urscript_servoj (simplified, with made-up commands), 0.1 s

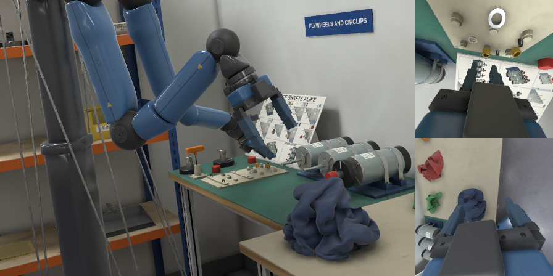R joints 12 6 125 0 -105 33, 506 -306 330, 43 -9 -90, -65 -72 -24, 94. L joints 60 10 63 32 -34 135, 403 646 68, 58 41 -70, -58 82 0, 31. Torso joints 823. Camera 595 -1547 562, -19 97 -18, 98 17 -11
right: servoj([0.2089, 0.1016, 2.1851, -0.0006, -1.8313, 0.5729])
right: rq_move(0)
left: servoj([1.0507, 0.1703, 1.0964, 0.5571, -0.5994, 2.3507])
left: rq_move(172)
set_torso([0.823])

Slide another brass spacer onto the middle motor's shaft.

right: servoj([0.2079, 0.1015, 2.1853, -0.0015, -1.8315, 0.5734])
left: servoj([1.0507, 0.1788, 1.0693, 0.5716, -0.5842, 2.3333])
